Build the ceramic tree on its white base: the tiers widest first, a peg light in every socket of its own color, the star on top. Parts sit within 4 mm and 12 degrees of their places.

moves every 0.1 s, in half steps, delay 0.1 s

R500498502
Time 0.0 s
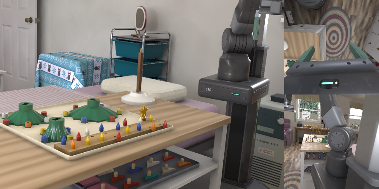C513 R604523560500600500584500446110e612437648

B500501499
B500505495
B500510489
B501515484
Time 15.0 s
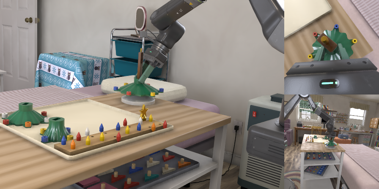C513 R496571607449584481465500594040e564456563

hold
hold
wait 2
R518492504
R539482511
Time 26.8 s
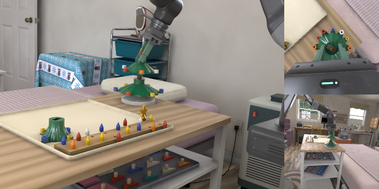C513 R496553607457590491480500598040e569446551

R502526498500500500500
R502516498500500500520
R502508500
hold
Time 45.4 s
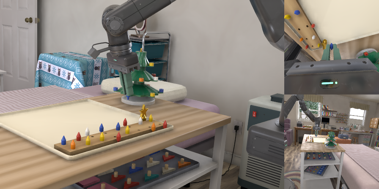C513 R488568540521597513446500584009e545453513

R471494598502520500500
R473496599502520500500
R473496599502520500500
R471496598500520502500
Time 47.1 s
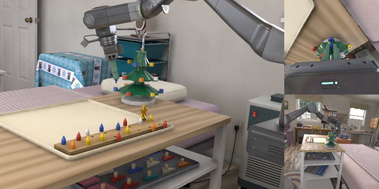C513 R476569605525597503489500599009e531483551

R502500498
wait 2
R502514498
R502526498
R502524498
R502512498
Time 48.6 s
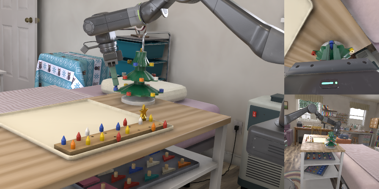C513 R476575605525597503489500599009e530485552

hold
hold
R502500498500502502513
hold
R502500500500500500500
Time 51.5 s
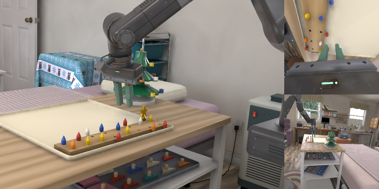C513 R488574522511597523411499546022e546453502

R504520484
hold
R502502500
hold
hold
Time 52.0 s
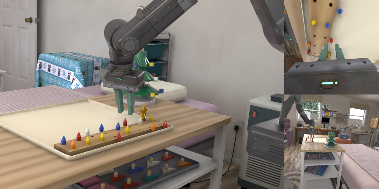C513 R489578519511597522410500543022e545454499

hold
R502512498
R502524498
R502528498
R502526500
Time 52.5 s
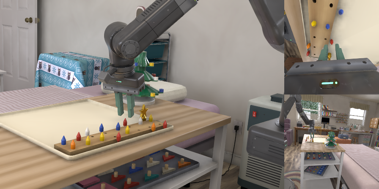C513 R489580518511597522410500543022e543455498

R502520500
R502514500500500500486
hold
R500504500
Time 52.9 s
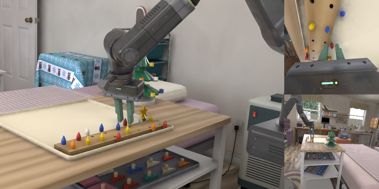C513 R489585518511597522410500543022e541458498

hold
hold
hold
hold
R502482500
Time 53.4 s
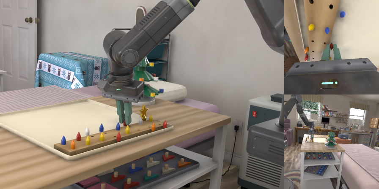C513 R488585518511597522410500543010e540458498

R503460507
R502444529
R499438557
R498448582
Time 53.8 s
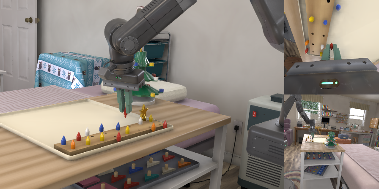C513 R488576523511597522410500543010e545454500

R499464596
R497478602
R497484604
R497488604
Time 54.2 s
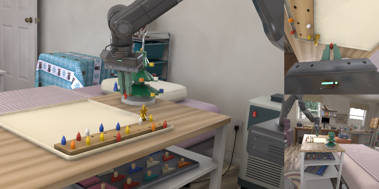C513 R487568544511597522410500543010e548451511

R497490604
R499494604
R503498605
R507504602
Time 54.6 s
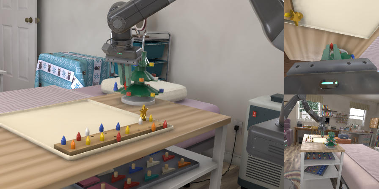C513 R486566567511597522410500543010e546453523

R509510594
R510514572
R512514546
R510510521
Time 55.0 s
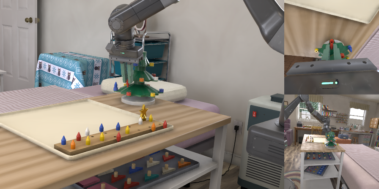C513 R488568586511597522410500543010e545457534

R505504507
hold
hold
R502514498
R505526497
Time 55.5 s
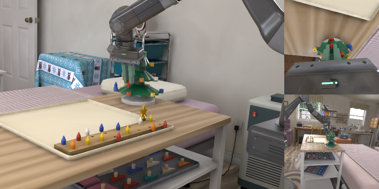C513 R488569588511597522410500543010e545458535

R504522499
R504512499
R502506500
R502504500
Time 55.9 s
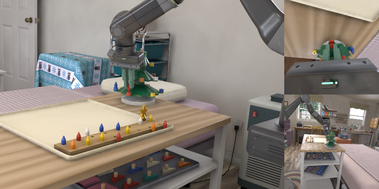C513 R489573587511597522410500543010e543459536

R502504500
R502506500
R502506500
R502506498
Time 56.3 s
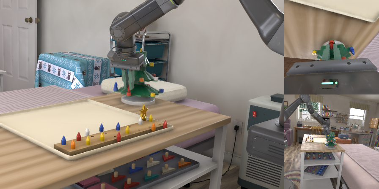C513 R489574587511597522410500543010e543460536

R502506498
R502506500
hold
hold
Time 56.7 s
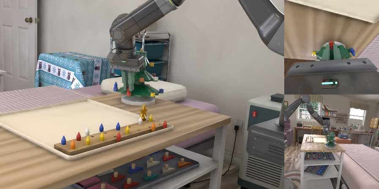C513 R488576587511597522410500543010e542461536

hold
R502500498500500500512
hold
hold
hold
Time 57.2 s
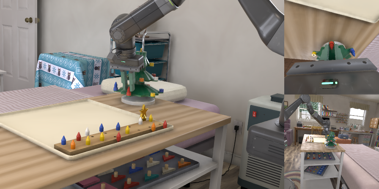C513 R488576587511597522410500543022e542461536

R502498498
R498488489
R496474474500496500500
R499460452500486500500
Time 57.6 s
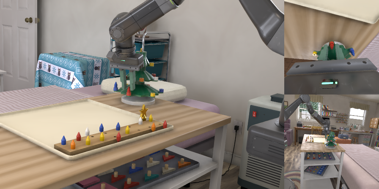C513 R488574586511597522409500542022e542460535

R504454435500478502500
R514454429500470502500
R522462429500464500500
R528468432500462500500
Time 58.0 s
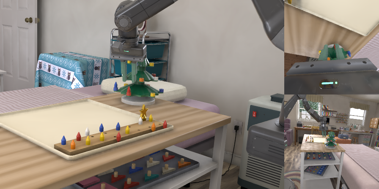C513 R489565574506597524404500528022e549451527

R527472434500462500500
R529474437500462500500
R529478437498462500500
R531482437498462500500
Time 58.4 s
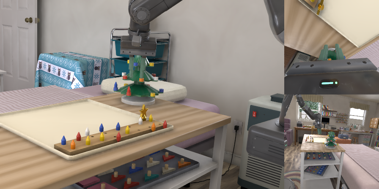C513 R495557557498597525400500495022e560442518

R530486439500462500500
R530494439500462500500
R530506439500464500500
R528526439500464500500
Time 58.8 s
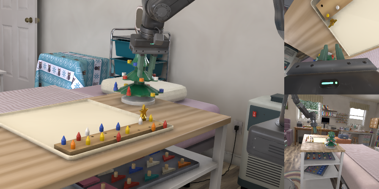C513 R501555543491597524406500466022e570436512

R528548441498464500500
R523574454498472500500
R515590471500482500500
R507578485500490500500
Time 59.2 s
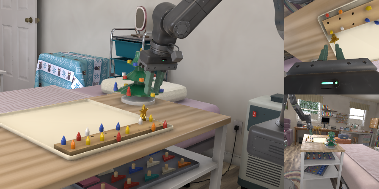C513 R507568532486597521417500445022e569437507

R503554495
R502528498
hold
hold
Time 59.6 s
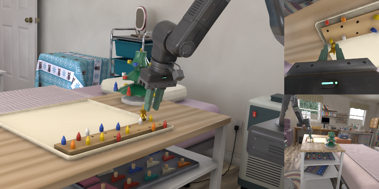C513 R507578530486597520418500442022e560442506

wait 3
R502502502
hold
R502502502
hold
hold
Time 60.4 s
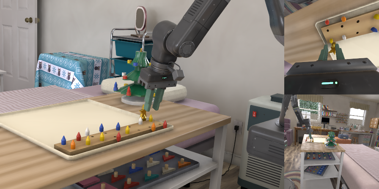C513 R507578531486597520418500442022e560442507

R502514500
R502524498
R502528498
R504526501
R504522501
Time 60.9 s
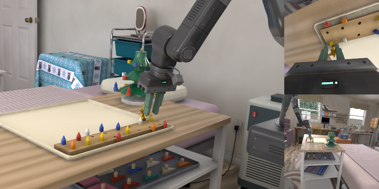C513 R507582531486597520418500442022e556444506

R502514500500500500486
R502508500
R502504502
hold
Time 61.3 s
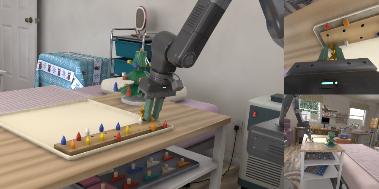C513 R507585531486597521418500442022e553446507

R502502500
hold
hold
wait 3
R502484500
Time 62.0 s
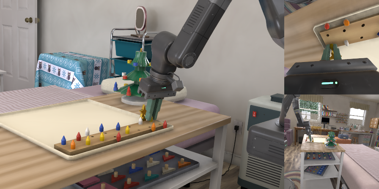C513 R507585531486597521418500442010e553446507

R502464500
R502450500
R503440505
R505424513
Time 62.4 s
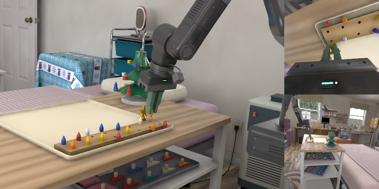C513 R507578531486597520418500442010e559442507

R508414527
R514418548
R517432570
R521460589
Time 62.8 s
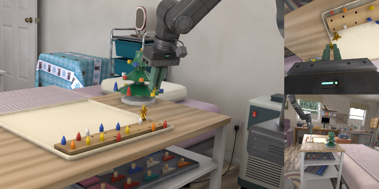C513 R509560537485597520418500442010e575434510

R522488599
R524510604
R520522603
R512532601
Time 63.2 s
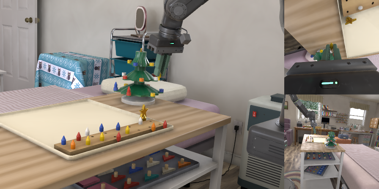C513 R513555558486597520418500442010e579433518

R504538599
R493544595
R485546585
R482540562
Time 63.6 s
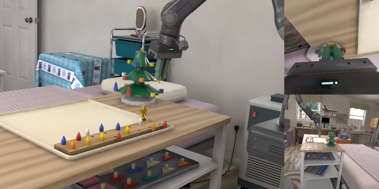C513 R514563580486597520418500442010e570438530

R483528539
R492514519
hold
R502502498
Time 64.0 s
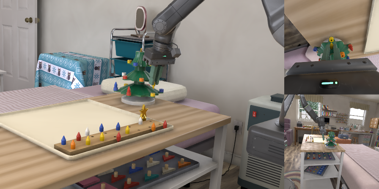C513 R510569590486597520418500442010e563444537

hold
hold
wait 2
R501500496
hold
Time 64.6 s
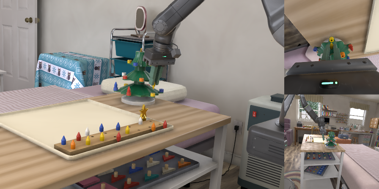C513 R510570590486597521418500442010e563444537

hold
hold
R504516501
R504528501
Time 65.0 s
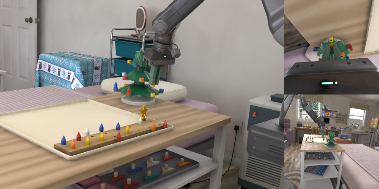C513 R510570590486597521418500442010e563444537

R502522500
R502510498
R502506498
R502506498
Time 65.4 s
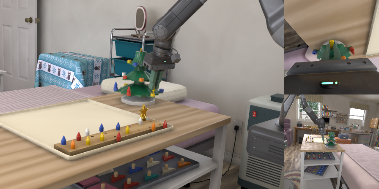C513 R510574590486597520418500442010e561446538

R502506500
R502506498
R502508498
R502508498
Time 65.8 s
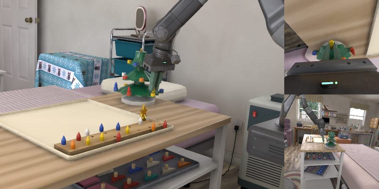C513 R510575590486597521418500442010e560446538

R502506498
R502504498
R502504498
hold
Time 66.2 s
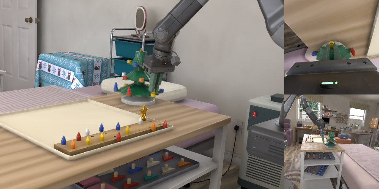C513 R510576590486597521418500442010e560447539

hold
R502502498498500500512
hold
hold
hold
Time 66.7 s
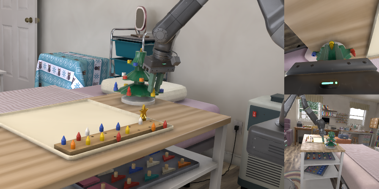C513 R510576590486597520418500442022e560447539

R506496493
R512486482
R518476465502498500500
R525470446
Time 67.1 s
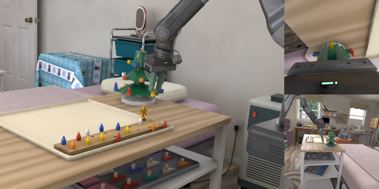C513 R512574587486597520418500442022e561446538

R516468428500496500500
R504472411500494500500
R491482404500492500500
R479490401498490500500
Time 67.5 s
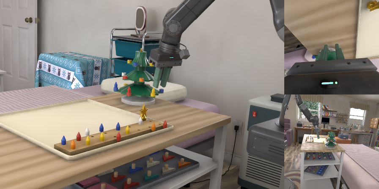C513 R514568573485597520420500440022e568439527

R469498403498488500500
R462504405500488500500
R457508408500488502500
R453510409498486502500
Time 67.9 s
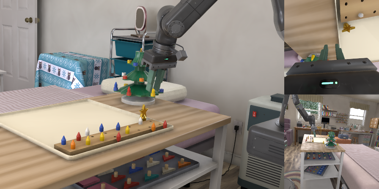C513 R507567549484597519426501433022e568438517

R453510409498486500500
R453512409498488500500
R453514411500488502500
R453516411500486502500
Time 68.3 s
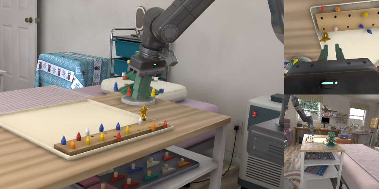C513 R496569528482597517433500426022e563440507

R456520414498486500500
R457524416498488500500
R466528433500490502500
R479530458500494502500
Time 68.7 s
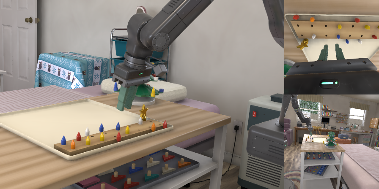C513 R486574509480597515441500419022e556445498

R490524479
R497512493
hold
hold
